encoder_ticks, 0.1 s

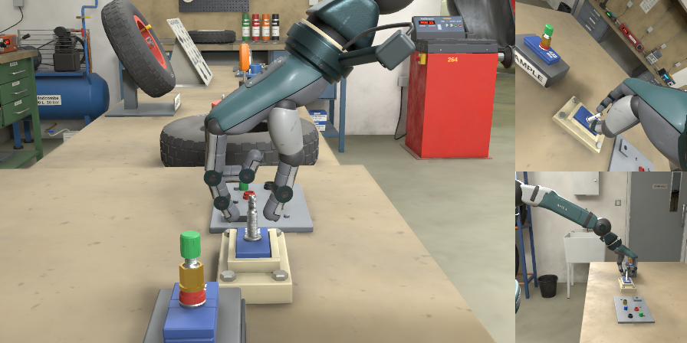R joints 16 17 101 25 0, 621 -148 67, 1 0 -100, 96 -28 0, 10, tips 15 29 124, 16 65 125, 6 44 74. Torso joints 486. Camera 787 335 240, -32 -91 -26, -94 34 -1
2233,2238,3192,2337,2052,10,15,29,124,16,65,125,6,44,74,486

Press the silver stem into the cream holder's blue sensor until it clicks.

2233,2240,3195,2333,2052,10,15,29,124,15,65,125,6,44,74,486
